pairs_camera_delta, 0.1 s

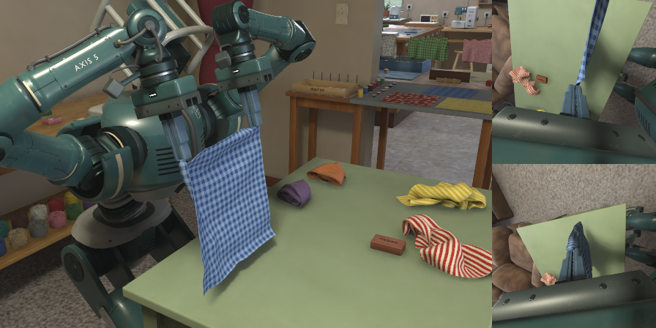R -108 -19 800, 26 94 21, -80 9 60, 1. L 18 -90 977, 24 95 20, -80 8 60, 2. Base. Camera 1362, -2 -94 -35

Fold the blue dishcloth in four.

R: position x=-26 y=+2 z=+19 rotation rx=+0.4 ry=-0.3 rz=+0.5 grip=-1 | L: position x=-25 y=+1 z=+19 rotation rx=+0.8 ry=-0.3 rz=+0.6 grip=-1 | base forward=+0 left=+0 turn_left=+0.0
